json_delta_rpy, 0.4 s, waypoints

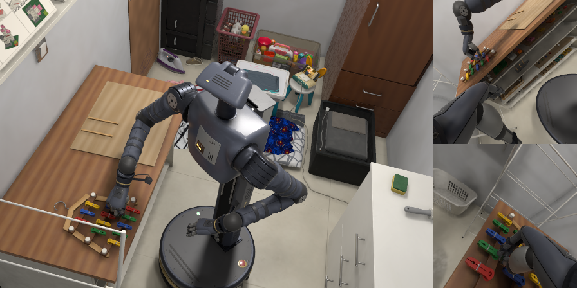R 426 -142 50, 0 0 -100, 85 53 0, 0, tips 14 40 123, 24 49 125, 6 49 125, -10 41 60, -22 40 55. L 200 137 35, 0 0 -100, -50 86 0, 96, tips 15 12 123, 21 -106 124, 4 -106 125, -13 -107 122, -28 -104 102. Base. Camera 870 748 1622, -49 -46 -74, -77 63 11

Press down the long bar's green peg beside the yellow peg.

{"right": {"position": {"x": 0.6, "y": 0.6, "z": 23.5}, "rotation": {"roll": 0.1, "pitch": -0.2, "yaw": 0.0}, "thumb": {"thumb_x": -0.3, "thumb_y": 2.5, "thumb_z": -0.9}, "index": {"index_x": -0.3, "index_y": -1.1, "index_z": -0.4}, "middle": {"middle_x": -0.4, "middle_y": -0.7, "middle_z": -0.8}, "ring": {"ring_x": -0.1, "ring_y": 0.0, "ring_z": -0.1}, "little": {"little_x": 0.4, "little_y": 0.1, "little_z": 0.1}}, "left": {"position": {"x": -0.7, "y": 0.6, "z": 0.3}}}
